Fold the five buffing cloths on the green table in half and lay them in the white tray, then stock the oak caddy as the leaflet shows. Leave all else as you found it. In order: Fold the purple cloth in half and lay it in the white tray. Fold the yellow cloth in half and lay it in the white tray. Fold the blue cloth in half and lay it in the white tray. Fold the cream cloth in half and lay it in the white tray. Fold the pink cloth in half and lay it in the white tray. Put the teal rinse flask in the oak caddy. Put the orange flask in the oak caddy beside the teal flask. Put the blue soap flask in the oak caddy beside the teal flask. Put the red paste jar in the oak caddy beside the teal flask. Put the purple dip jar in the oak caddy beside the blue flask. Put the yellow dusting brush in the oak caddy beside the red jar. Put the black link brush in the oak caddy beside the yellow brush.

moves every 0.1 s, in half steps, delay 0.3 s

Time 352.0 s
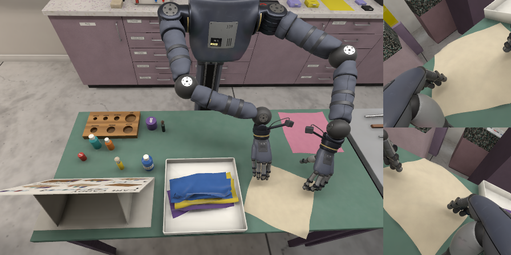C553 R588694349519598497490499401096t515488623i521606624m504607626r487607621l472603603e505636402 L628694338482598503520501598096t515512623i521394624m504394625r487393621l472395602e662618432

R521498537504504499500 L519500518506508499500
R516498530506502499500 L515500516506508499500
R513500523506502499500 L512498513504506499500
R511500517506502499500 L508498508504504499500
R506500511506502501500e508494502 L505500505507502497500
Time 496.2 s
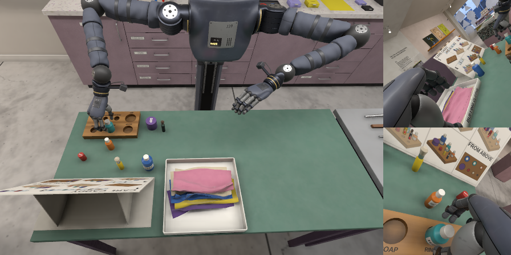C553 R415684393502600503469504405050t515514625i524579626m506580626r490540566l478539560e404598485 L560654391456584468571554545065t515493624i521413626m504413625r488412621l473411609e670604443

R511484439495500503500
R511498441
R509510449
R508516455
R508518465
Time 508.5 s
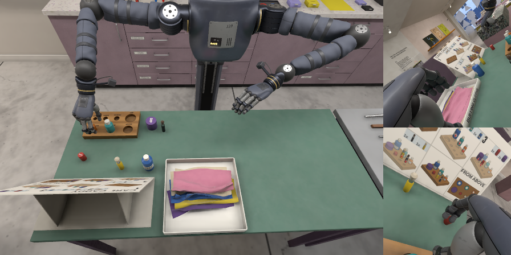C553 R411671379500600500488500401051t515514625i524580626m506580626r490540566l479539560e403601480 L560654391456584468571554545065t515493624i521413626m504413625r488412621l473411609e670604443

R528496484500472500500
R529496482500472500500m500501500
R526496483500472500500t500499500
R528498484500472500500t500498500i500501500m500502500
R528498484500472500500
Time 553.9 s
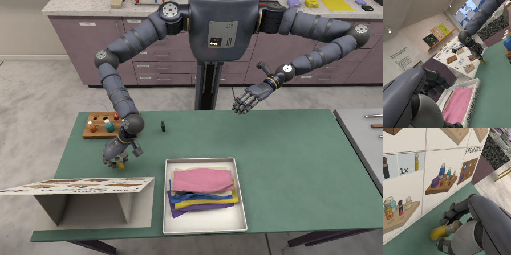C553 R436693347500600500409500459020t515529624i524562626m506565625r490540567l478539560e422628428 L560654391456584468571554545065t515493624i521413626m504413625r488412621l473411609e670604443

Rt500502499i499498499m501500500
Rt501508498i499495499m500498499r500500499l501500499
Rt501514497i499492498m500497498r500500497l501500497
Rm499496498
Rm500495498r500500497l501500497
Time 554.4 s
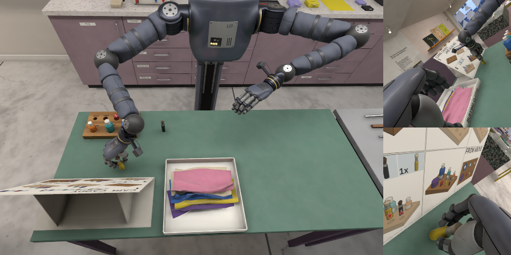C553 R436693347500600500409500459016t515530624i524559626m507562626r490540567l478539560e422628428 L560654391456584468571554545065t515493624i521413626m504413625r488412621l473411609e670604443

Rt502511497r500500497l501500497
Rm500494498r500500497
Ri498493498r500500497l500500498
Rt502512497r500500497l500500498
R500498500t502512496m500494497l500500498
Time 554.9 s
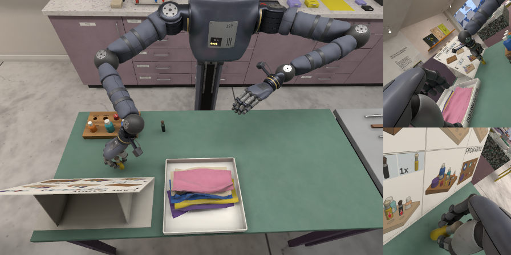C553 R436693347500600500409500459013t514532624i525558626m506562625r490540562l480539556e422628428 L560654391456584468571554545065t515493624i521413626m504413625r488412621l473411609e670604443

R500492500t502513496r500501497l500501498
R499482504
R496470507i498492497l500501499
R494462511r499501499l500501499
R490458516
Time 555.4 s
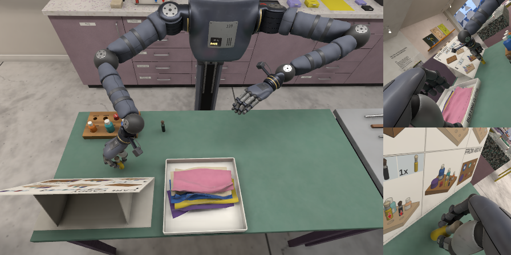C553 R436692347500600500409500459012t515532624i525558626m506562625r491540558l479540552e422628428 L560654391456584468571554545065t515493624i521413626m504413625r488412621l473411609e670604443

R482458525
R474456535t503514496r500502499l500501499
R463456547500502500500m500493497
R457458556
R456464562
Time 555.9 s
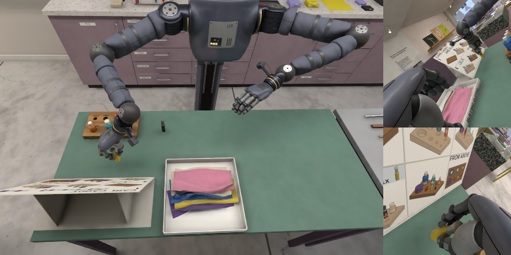C553 R432682352500600500409500459012t515532624i525558626m506562625r490541557l478541551e418624433 L560654391456584468571554545065t515493624i521413626m504413625r488412621l473411609e670604443

R453468564t502515495
R456474562502502500500
R462482561
R464488562500502498500
R463492566
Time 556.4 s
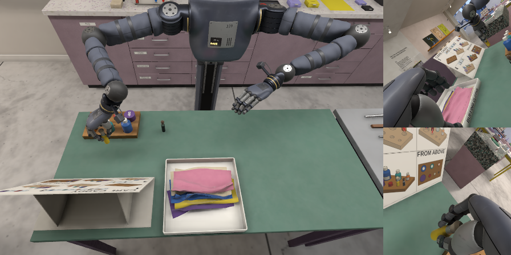C553 R420671368500600500408500460012t515533624i525558626m507562625r490543556l478542551e408616449 L560654391456584468571554545065t515493624i521413626m504413625r488412621l473411609e670604443

R465492568500502500500
R469494569
R473496566
R478498563
R483504560e504476558
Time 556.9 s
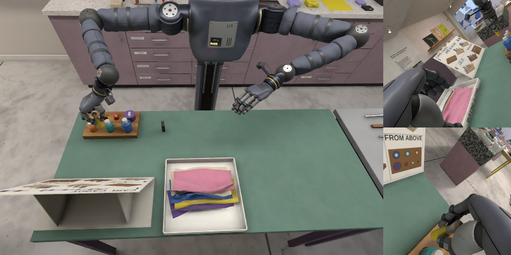C553 R411669384500600500408500461012t515533624i525558626m507562625r490543556l478542551e404608468 L560654391456584468571554545065t515493624i521413626m504413625r488412621l473411609e670604443

R487514561e506480555
R490522555
R493528550
R494532536
R496532520
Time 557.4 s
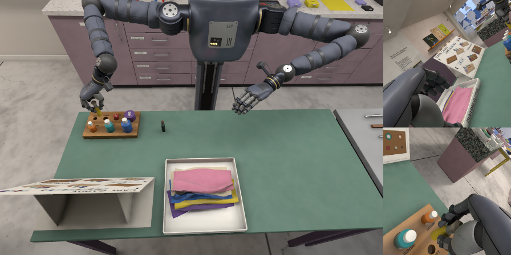C553 R405670403500600500408500462012t515533624i525558626m507562625r490543556l478542551e404599485 L560654391456584468571554545065t515493624i521413626m504413625r488412621l473411609e670604443

R496532507500502498500
R497534505
R497534503502500498500
R500532502
R500524502500500498500
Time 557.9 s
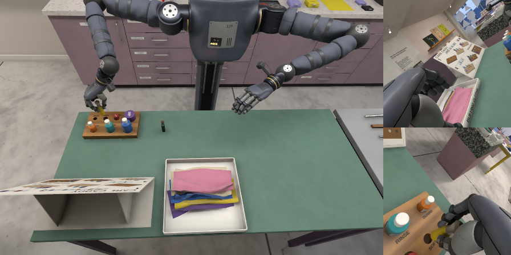C553 R404679410501600500407501462012t515533624i525558626m507562625r490543556l478542551e405596490 L560654391456584468571554545065t515493624i521413626m504413625r488412621l473411609e670604443

R500516502
R500508500
hold
hold
hold
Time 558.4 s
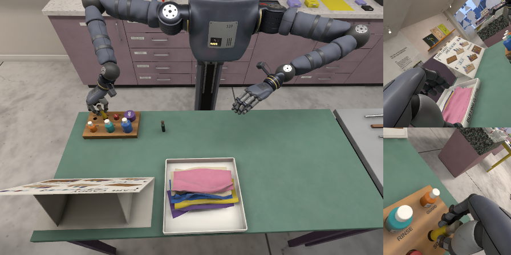C553 R404686410502600501407502462012t515533624i525558626m507562625r490543556l478542551e404597487 L560654391456584468571554545065t515493624i521413626m504413625r488412621l473411609e670604443

hold
R502500498500500502500
hold
R504500499499500504500
hold
R502502500500500502500
hold
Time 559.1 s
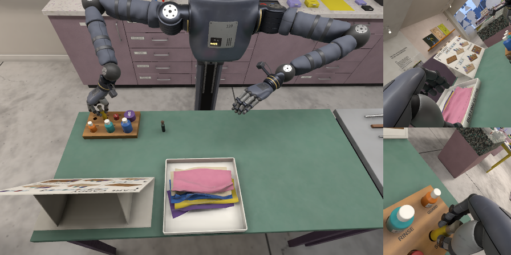C553 R404686410501600501407501462012t515533624i525558626m507562625r490543556l478542551e404598486 L560654391456584468571554545065t515493624i521413626m504413625r488412621l473411609e670604443

R500504500
R500506500
R500508500
R500510500
R500512500
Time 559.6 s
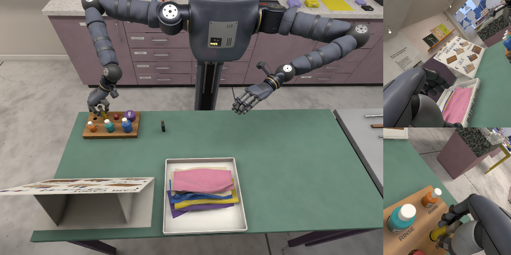C553 R404687410499600501407500462012t515533624i525558626m507562625r490543556l478542551e404598486 L560654391456584468571554545065t515493624i521413626m504413625r488412621l473411609e670604443

R500514500
R500516500
R500514500
R500510500t503514496i497491497m499493497
hold
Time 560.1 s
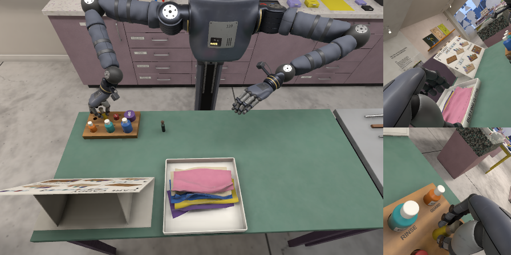C553 R404690410499600501407500462012t515533624i525558626m507562625r490543556l478542551e404599484 L560654391456584468571554545065t515493624i521413626m504413625r488412621l473411609e670604443

hold
hold
Rt502511497i499493497m500495498
Rt501504499i500498499m500498499
Rt500499500i500501500m500501500
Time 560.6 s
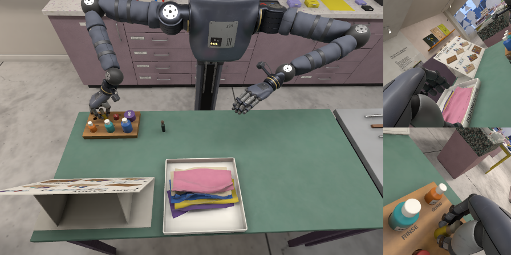C553 R404691410499600500407499462012t515533624i524558626m506561624r490543556l478542551e404600483 L560654391456584468571554545065t515493624i521413626m504413625r488412621l473411609e670604443

Rt500498500i499502500m500502500
Rt500497500i499504500m500503500
Rt500496500i500504500m500504500
Rt500489500i500514500m500512501r500498504l500498504
Rt500491500i500512500m500509501r500499503l500499503
Rm501505501r500498507l501498506
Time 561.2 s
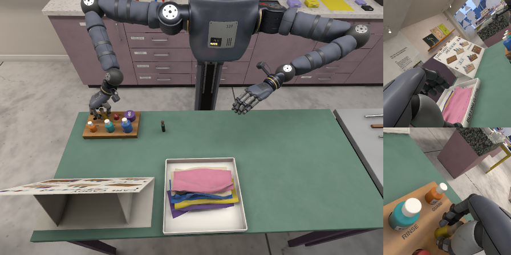C553 R404692410499600501407500462018t515529625i523561626m506564625r490543556l478542551e404600483 L560654391456584468571554545065t515493624i521413626m504413625r488412621l473411609e670604443

Ri500502500m501500500r500500504l500499502
Rr500500504l500500502
Rr500500502l500500502
Rr500500502
hold
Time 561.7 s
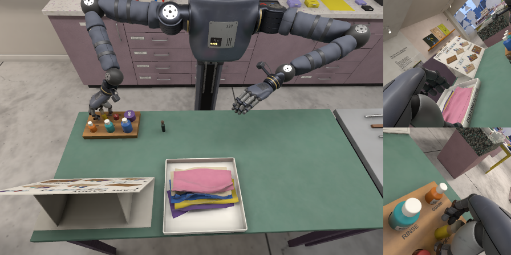C553 R404692410499600501407500462039t515520624i524574626m507573626r490541563l478540556e404600483 L560654391456584468571554545065t515493624i521413626m504413625r488412621l473411609e670604443

Rr500500502l500500502
Rr500499501
Rr500499501l501500501
hold
R500494500
R502486500
R502474500
R500464500
R500458502
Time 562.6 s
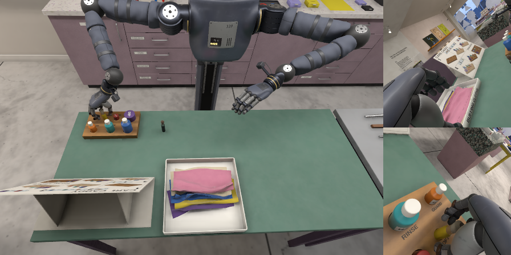C553 R404691410499600500407500462039t515520625i524573626m507573625r490540566l479540559e404600483 L560654391456584468571554545065t515493624i521413626m504413625r488412621l473411609e670604443

R500458502
R500462500
R503466497
R517470489
R533474481500498500500
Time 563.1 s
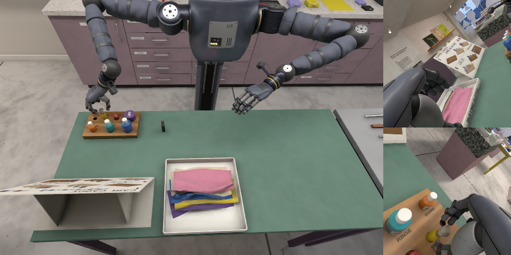C553 R404681410499600500407499462039t515520625i524573626m507573625r490540566l479540559e404597488 L560654391456584468571554545065t515493624i521413626m504413625r488412621l473411609e670604443

R552480468
R565484463500498498500
R571488466
R570494472500498500500
R570498478
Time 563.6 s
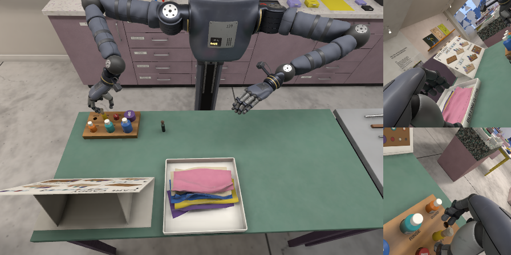C553 R413674405500600500408500461039t515520625i524573626m507573625r490540566l479540559e404598485 L560654391456584468571554545065t515493624i521413626m504413625r488412621l473411609e670604443

R569500482
R571500483500498500500
R573500483
R573502485
R572502489500498500500e517528432
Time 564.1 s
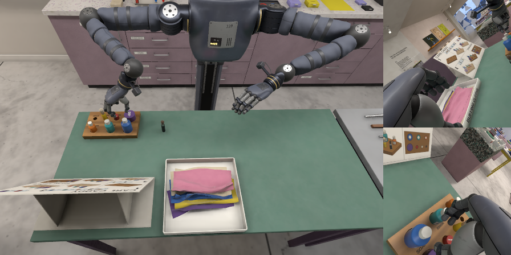C553 R432672398500600500408500460039t515520625i524573626m507573625r490540566l479540559e403607470 L560654391456584468571554545065t515493624i521413626m504413625r488412621l473411609e670604443

R571500493e521526433
R571500495500498500500e525530434
R574504500500496498500e531532435
R573506504e535524434
R568510507500496500500e535508434
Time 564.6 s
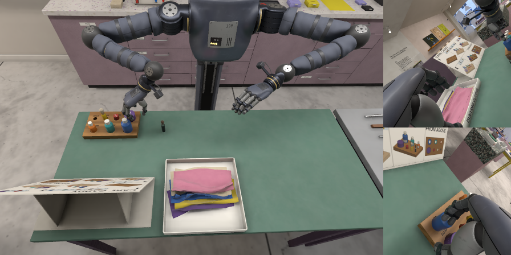C553 R452673395500600500409499459039t515520625i524573626m507573625r490540566l479540559e408616451 L560654391456584468571554545065t515493624i521413626m504413625r488412621l473411609e670604443

R560510507e534494438
R548512506e534490446
R538516504e528492457
R528522504e523496468
R520524502e518494475
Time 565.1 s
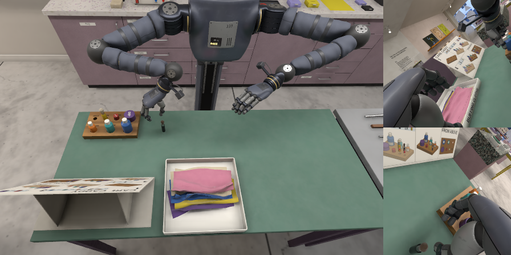C553 R471675396500600499410499456039t515520625i524573626m507573625r490540566l479540559e417620433 L560654391456584468571554545065t515493624i521413626m504413625r488412621l473411609e670604443

R512520503
R506512501
hold
hold
hold
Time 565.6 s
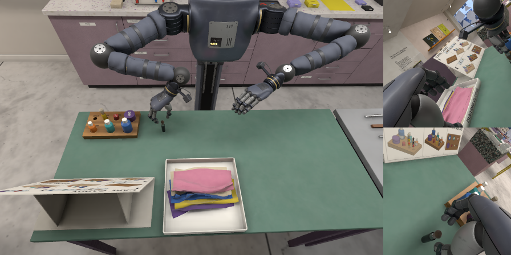C553 R477680397500600500410500456039t515520625i524573626m507573625r490540566l479540559e423619425 L560654391456584468571554545065t515493624i521413626m504413625r488412621l473411609e670604443

R500506502
R500512502
R500520502
R502528502
R500532500
R500534500
